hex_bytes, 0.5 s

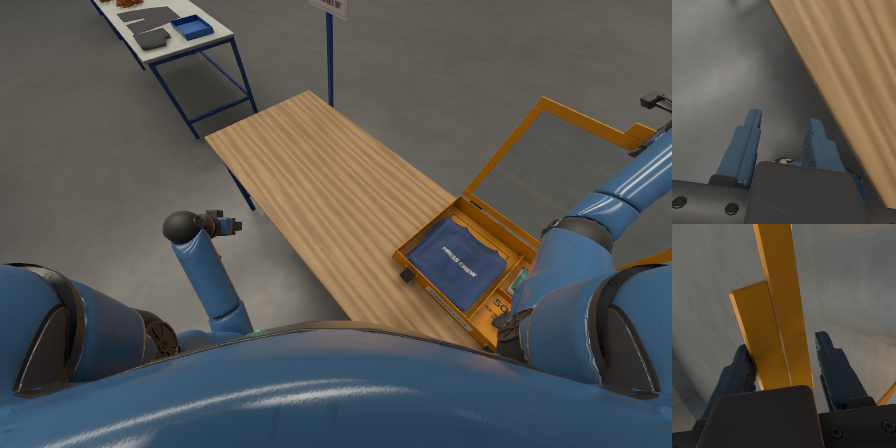R 801 391 461, 54 71 45, -55 70 -45, 55. L -337 627 353, 0 86 50, 100 0 1, 40. Base. Head 0 60. Camera 926, 0 87 50, 100 0 0

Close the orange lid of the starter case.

80A8D76D980D7F88097FC80080080080080080091D800800800800800
